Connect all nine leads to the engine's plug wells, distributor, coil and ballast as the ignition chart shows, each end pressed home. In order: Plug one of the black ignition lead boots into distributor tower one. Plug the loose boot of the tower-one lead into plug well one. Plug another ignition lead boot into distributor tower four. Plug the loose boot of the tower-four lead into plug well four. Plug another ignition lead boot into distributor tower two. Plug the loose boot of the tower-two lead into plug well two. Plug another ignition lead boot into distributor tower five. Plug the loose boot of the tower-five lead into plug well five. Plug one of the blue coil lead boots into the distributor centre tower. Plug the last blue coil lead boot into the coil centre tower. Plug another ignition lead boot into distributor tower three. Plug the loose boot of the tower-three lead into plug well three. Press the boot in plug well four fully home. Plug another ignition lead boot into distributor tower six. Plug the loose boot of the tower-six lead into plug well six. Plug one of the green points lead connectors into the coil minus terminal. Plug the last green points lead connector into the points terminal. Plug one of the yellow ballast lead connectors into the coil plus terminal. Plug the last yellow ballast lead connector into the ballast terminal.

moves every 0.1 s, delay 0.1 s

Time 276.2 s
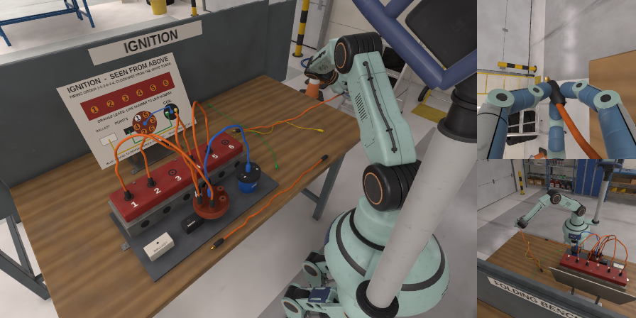C544 R634647513587549505450586512012t500485646i512506647m488507647e584575432

R501446508506502503500
R501445507507502503500
R500446505506502503500
R500445504506502503500
R500444503506502503500
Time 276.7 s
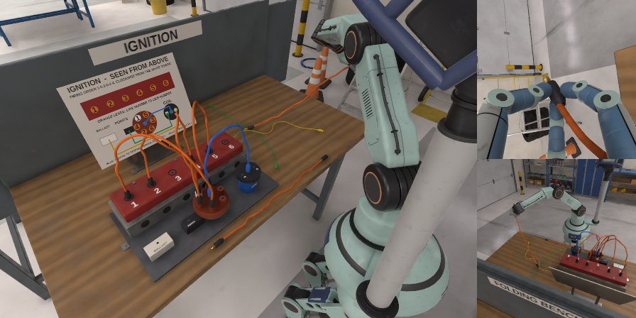C544 R634620516584554507446581523012t500485646i512507647m489507647e586567427

R499446501505502503500
R498445500504501503500
R496446498503501504500
R492447494502500505500t500512494i478491486m521491487
R485452485499498507500
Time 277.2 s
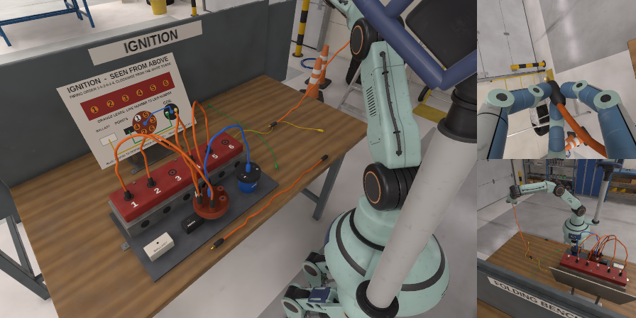C544 R633590516580559510441574532012t500485646i512507647m489507647e588564424

R478459476496496508500
R472469468493494509500
R469479462491493510500
R469488457490493510500
R471496458490493509500
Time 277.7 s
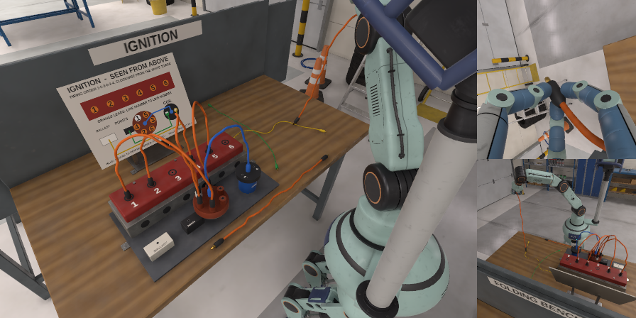C544 R620570503569572511428566520012t500485646i512507647m489507647e586555415

R483500474
R494501492498499502500
Rm522492487
hold
hold
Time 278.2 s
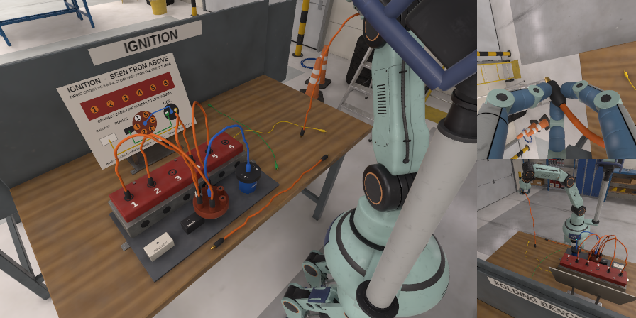C544 R612569491562578509422562509012t500485646i512507647m489507647e585548404

hold
hold
Rt500511495i477491486
hold
hold
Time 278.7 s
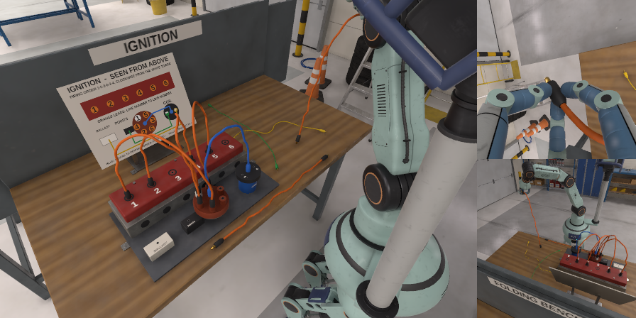C544 R612569491562578509422562509012t500485646i512507647m489508647e585548404

hold
hold
hold
hold
hold
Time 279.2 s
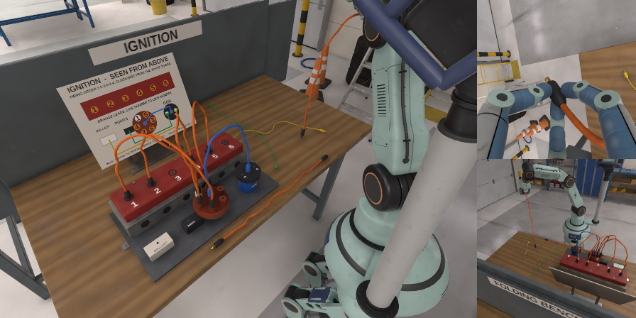C544 R612569491562578509422562509012t500485646i512507647m489508647e585548404

Rt500510495i476491485
R499500498499500501500
R491502484496498504500
R480506466493494506500
R474510455491493508500
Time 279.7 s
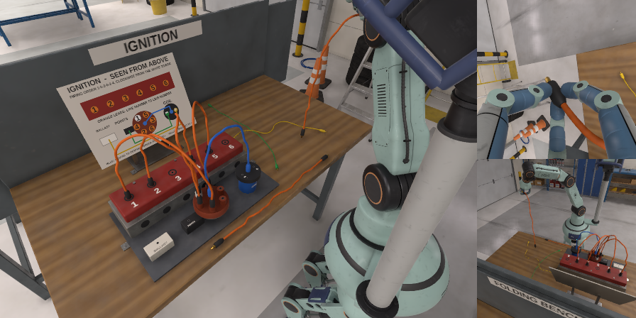C544 R609570487559580507420559505012t500486645i512507647m489508647e584544397

R473514453490493509500
R475519456490493509500
R477522458490494508500t500509496i476491485m522492487
R477525458490495508500
R476527459491495509500
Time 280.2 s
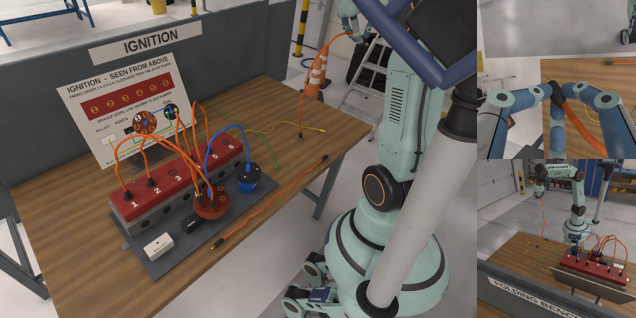C544 R595581462547588500413547484012t500486645i512508647m489508647e585537377

R477529461491495509500
R477531463490495508500
R476533464490495508500
R475533465491495509500t500508497
R474533466491495509500
